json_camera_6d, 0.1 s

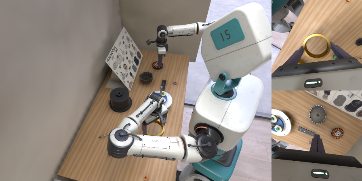R 169 -182 1340, 4 66 75, -1 -75 66, 0. L 104 215 1089, 4 66 75, -86 41 -31, 115. Base. Camera 1052, -4 -66 -75
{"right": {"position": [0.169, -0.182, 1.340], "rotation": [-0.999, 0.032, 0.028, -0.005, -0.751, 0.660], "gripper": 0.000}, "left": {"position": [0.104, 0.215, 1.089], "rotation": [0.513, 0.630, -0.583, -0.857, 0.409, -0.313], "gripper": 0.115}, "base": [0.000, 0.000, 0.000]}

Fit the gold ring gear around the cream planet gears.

{"right": {"position": [0.169, -0.182, 1.340], "rotation": [-0.999, 0.032, 0.028, -0.006, -0.751, 0.660], "gripper": 0.005}, "left": {"position": [0.106, 0.174, 1.068], "rotation": [0.512, 0.631, -0.583, -0.858, 0.408, -0.312], "gripper": 0.105}, "base": [0.000, 0.000, 0.000]}
